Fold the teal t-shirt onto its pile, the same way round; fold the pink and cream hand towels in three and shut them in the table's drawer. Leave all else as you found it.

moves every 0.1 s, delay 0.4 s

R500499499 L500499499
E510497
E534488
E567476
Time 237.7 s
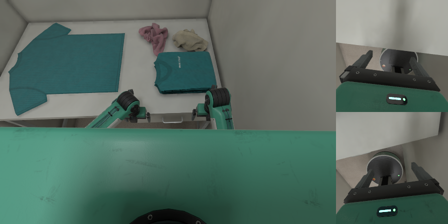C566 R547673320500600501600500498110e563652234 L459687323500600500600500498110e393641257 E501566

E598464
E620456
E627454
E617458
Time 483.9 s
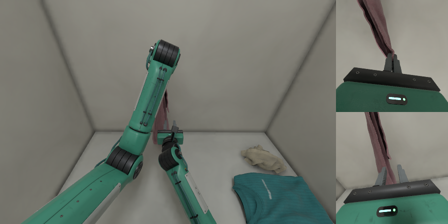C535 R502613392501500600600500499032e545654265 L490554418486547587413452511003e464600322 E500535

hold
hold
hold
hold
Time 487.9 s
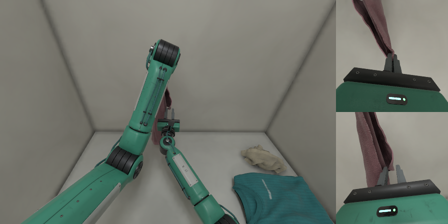C535 R503612418507474596600500493024e545644285 L490553417486547587413452511003e464600321 E500535

hold
hold
hold
hold
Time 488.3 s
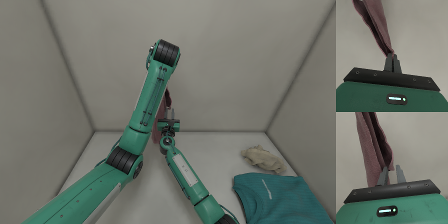C535 R503612418507474596600500493024e545644285 L490553417486547587413452511003e464600321 E500535

hold
hold
hold
hold
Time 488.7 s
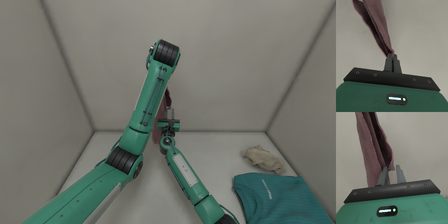C535 R503612418507474596600500493024e545644285 L490553417486547587413452511003e464600321 E500535

hold
hold
hold
hold
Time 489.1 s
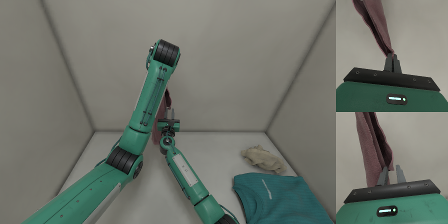C535 R503612418507474596600500493024e545644285 L490553417486547587413452511003e464600321 E500535

hold
R499501493
R498504488
R497505485
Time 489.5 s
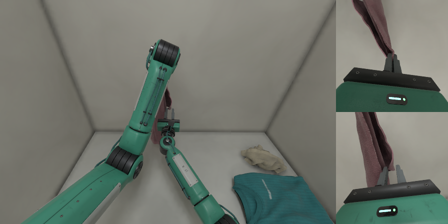C535 R503612418507474596600500493024e545644285 L490553417486547587413452511003e464600321 E500535

R497504486
R498504486
R498504487
R498502491
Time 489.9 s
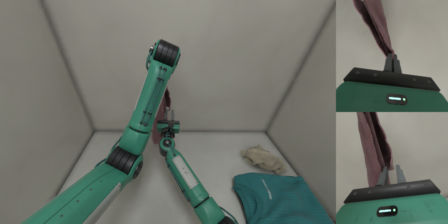C535 R502613415507474596600500493024e546646283 L490553417486547587413452511003e464600321 E500535

hold
hold
hold
hold
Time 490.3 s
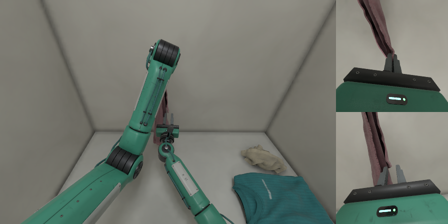C535 R501616410507474596600500493024e546648279 L490553418486547587413452511003e464600322 E500535

hold
hold
hold
hold
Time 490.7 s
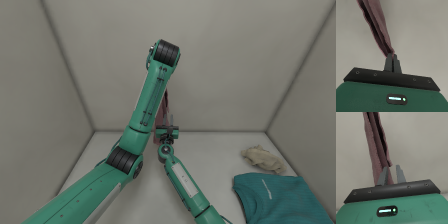C535 R501616409507474596600500493024e546648278 L490553418486547587413452511003e464600321 E500535

hold
hold
hold
hold
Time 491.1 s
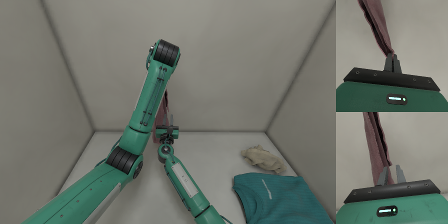C535 R501616409507474596600500493024e546648278 L490553418486547587413452511003e464600322 E500535

hold
hold
hold
hold
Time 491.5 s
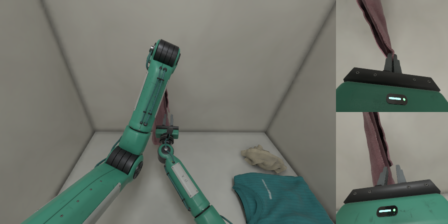C535 R501616409507474596600500493024e546648278 L490553418486547587413452511003e464600322 E500535

hold
hold
hold
hold
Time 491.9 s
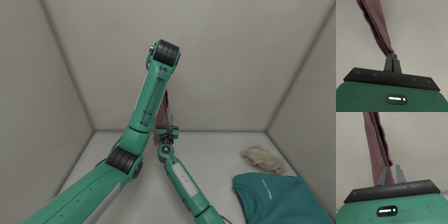C535 R501616409507474596600500493024e546648278 L490553418486547587413452511003e464600321 E500535

hold
hold
hold
hold
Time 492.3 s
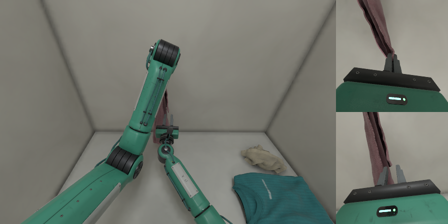C535 R501616409507474596600500493024e546648278 L490553418486547587413452511003e464600321 E500535

hold
hold
hold
hold
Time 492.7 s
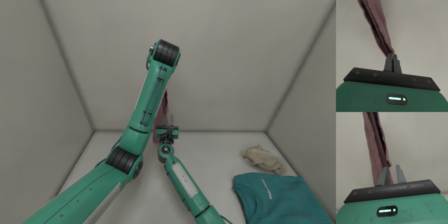C535 R501616409507474596600500493024e546648278 L490553418486547587413452511003e464600322 E500535

hold
hold
hold
hold
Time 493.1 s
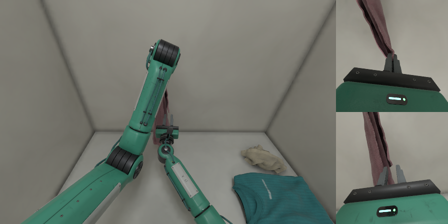C535 R501616409507474596600500493024e546648278 L490553418486547587413452511003e464600322 E500535

hold
hold
hold
hold
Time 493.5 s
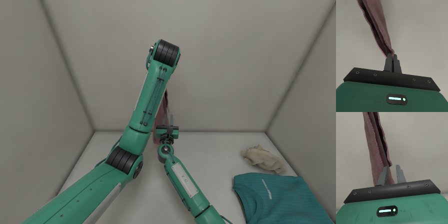C535 R501616409507474596600500493024e546648278 L490553418486547587413452511003e464600322 E500535

hold
hold
hold
hold
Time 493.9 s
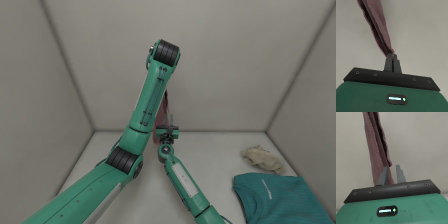C535 R501616409507474596600500493024e546648278 L490553418486547587413452511003e464600322 E500535

hold
hold
R501499502
R501498506
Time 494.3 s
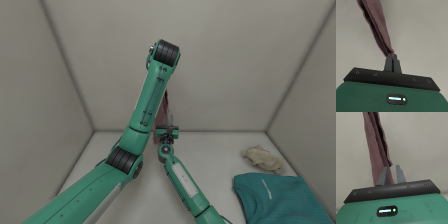C535 R501616409507474596600500493024e546648278 L490553418486547587413452511003e464600322 E500535

R501497508
R501498507
R501498507
R501497506
R501498506
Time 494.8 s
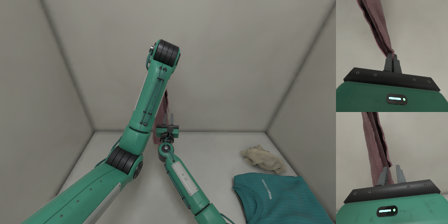C535 R501616411507474596600500493024e546648280 L490553418486547587413452511003e464600322 E500535

R501498506
R501497505
R501496504
R501495503
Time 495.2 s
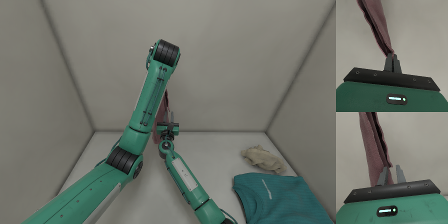C535 R502615414507474596600500493024e546646283 L490553417486547587413452511003e464600321 E500535

R501494502
hold
R500497499
hold
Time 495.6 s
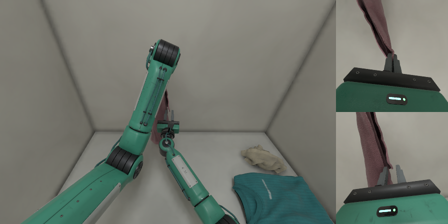C535 R502614417507474596600500493024e546645285 L490553417486547587413452511003e464600321 E500535

hold
hold
hold
hold
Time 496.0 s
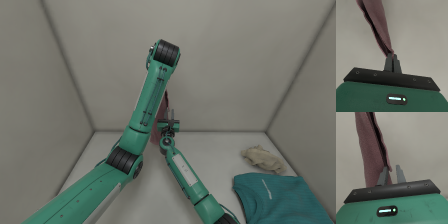C535 R502613418507474596600500493024e546644286 L490553417486547587413452511003e464600321 E500535

hold
hold
hold
hold
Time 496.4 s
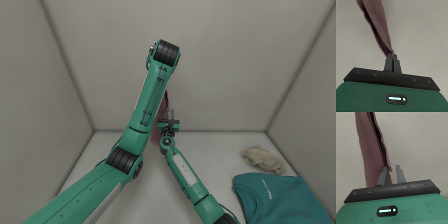C535 R502613418507474596600500493024e546644286 L490553417486547587413452511003e464600321 E500535

hold
hold
hold
hold
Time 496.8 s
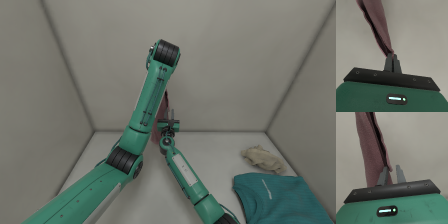C535 R502613418507474596600500493024e546644286 L490553417486547587413452511003e464600321 E500535

hold
hold
hold
hold
hold
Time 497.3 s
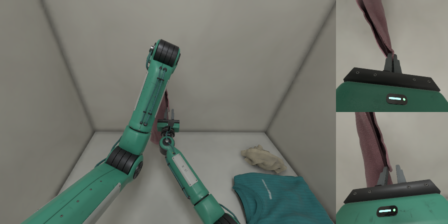C535 R502613418507474596600500493024e546644286 L490553417486547587413452511003e464600321 E500535

hold
R500497501
R501496503
R501496503
R500497502
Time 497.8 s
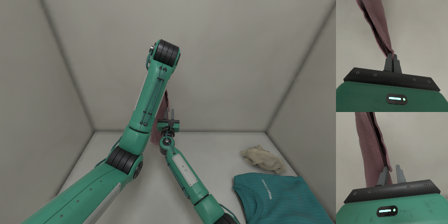C535 R502613418507474596600500493024e546644286 L490553417486547587413452511003e464600321 E500535

hold
hold
R500499498500500500492
R501498499
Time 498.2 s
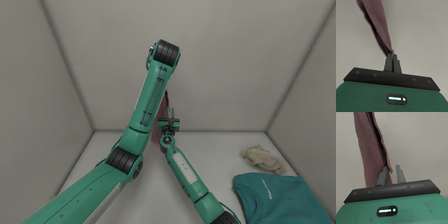C535 R503612420507474596600500493024e545643287 L490553417486547587413452511003e464600321 E500535

hold
hold
R500499499500500500494
hold
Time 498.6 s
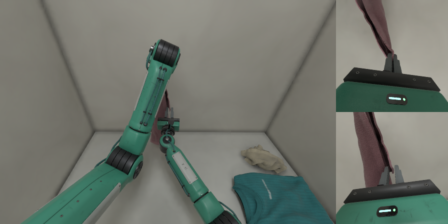C535 R503612420507474596600500493017e545643287 L490553417486547587413452511003e464600321 E500535

R500498499500500500495
R500498498500500500495
hold
hold
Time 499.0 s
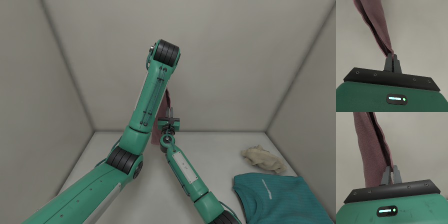C535 R503612420507474596600500493009e545643287 L490553417486547587413452511003e464600321 E500535

R500499499
R500499499500500500490
hold
hold
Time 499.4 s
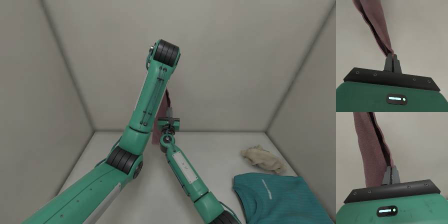C535 R503612420507474596600500493003e545643287 L490553417486547587413452511003e464600321 E500535

hold
hold
hold
hold
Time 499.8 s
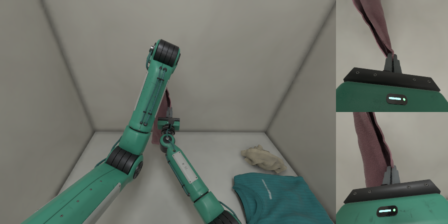C535 R503612420507474596600500492003e545643287 L490553417486547587413452511003e464600321 E500535

hold
hold
hold
hold
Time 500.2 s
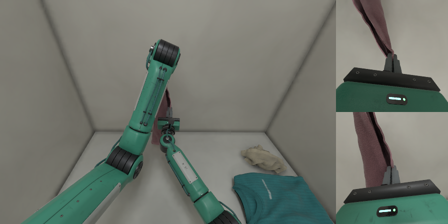C535 R503612420507474596600500492003e545643287 L490553417486547587413452511003e464600321 E500535

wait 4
R505493498495499494500 L496499498501505501500
R509487496489498489500 L491499498501510503500
R510483495487498488500 L488498497501512503500
R510483495488498487500 L489499496501512503500
R510485496487497486500e533492519 L490500497501512504500
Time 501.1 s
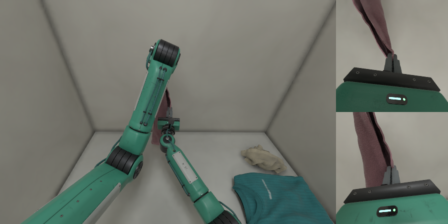C535 R503612420507475597600499493003e545643287 L490553417486547587413452512003e464600321 E500535

R511486496486497486500 L491500498501512504500
R510486496486497487500 L491500498501512504500
R508486495487497487500 L490501497501512504500
R508485494487497487500 L489501496501512503500
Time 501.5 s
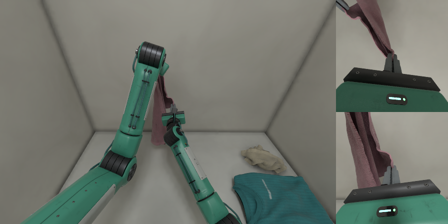C535 R508605419501493600598480498003e547644287 L485554417500546589419448526003e459604321 E500535

R508485494487497487500 L489501496500512503500e481503501
R509485495487497487500 L490501497500512503500e480502502
R509485496487498487500 L491501497501513504500
R508486496487498487500 L492502496501513504500
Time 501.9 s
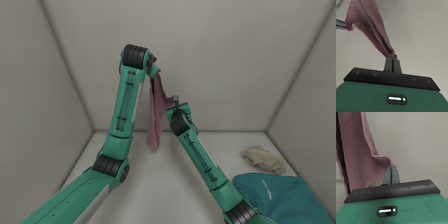C535 R512599417498514599592461508003e560639295 L481554416513545588428443539003e452607321 E500535

R508485495487497487500 L491501496501512503500
R507484494491492488500 L491502496501512503500
R505483495495487490500 L491503496500512504500
R505483496497486491500 L492503495500512504500
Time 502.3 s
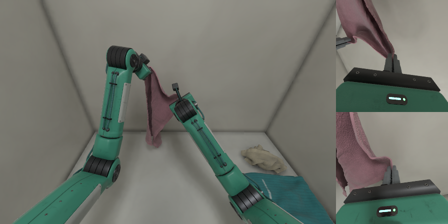C535 R516593415499533594583447520003e566630305 L477555415527545585440439551003e444608321 E500535

R505482496498485491500 L492503495501512503500
R504483496497485491500 L492505496501512503500
R504483496497485491500 L492506496501512504500
R504484495497485491500 L492506495501512504500
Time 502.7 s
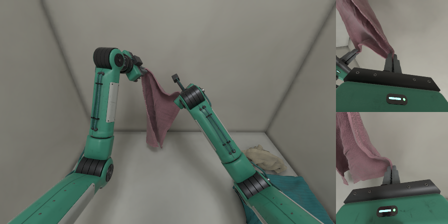C535 R518587414493545589568437537003e571622312 L473557414539546580453435560003e438609321 E500535

R503484495497485491500 L491506495500512503500
R503483495497485491500 L492507495500512504500
R503483495497485490500 L492507495501512504500
R503484495497485490500 L492508495501512504500
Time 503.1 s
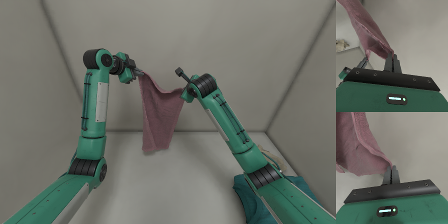C535 R520580412480550584549431553003e580614315 L469559413550547572468432566003e432610321 E500535

R503483495497485491500 L492509495500512503500
R503484495497485491500 L492508495501512503500
R502484496498486492500 L493508495501511504500
R501490497499491495500 L495505496500507503500
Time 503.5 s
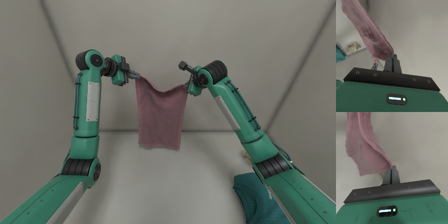C535 R521573411470558576525428565003e585605319 L466563411560550563484430570003e427609320 E500535

R501496498499497498500
hold
hold
hold
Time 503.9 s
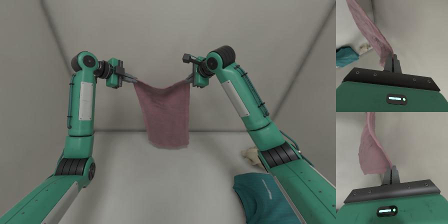C535 R522567409463565567502429570003e588596322 L463567410567552553500429571003e423609320 E500535

hold
R500499498
hold
hold
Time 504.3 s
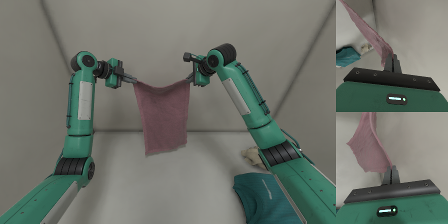C535 R523567409463566566501429571003e589594323 L462567410567553552500430571003e422609320 E500535

hold
hold
hold
hold
